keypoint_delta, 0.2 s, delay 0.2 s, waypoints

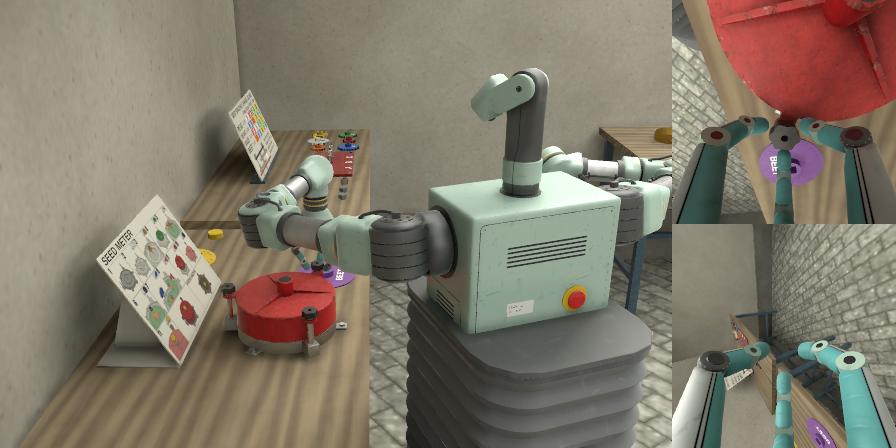R 484 608 1717, -3 58 82, -48 71 -52, 38, tips 0 -27 147, 23 14 146, -23 13 146. L -67 726 1577, 0 100 0, -94 0 -33, 41, tips 0 29 146, 25 -14 146, -24 -14 146. Base. Camera 844, -1 37 93, 100 3 0

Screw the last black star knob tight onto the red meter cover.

R499499501499505496503498500t500500499i500500500m500500500 L499500500550500465452500536t500499499i498501500m501500500 B500500499
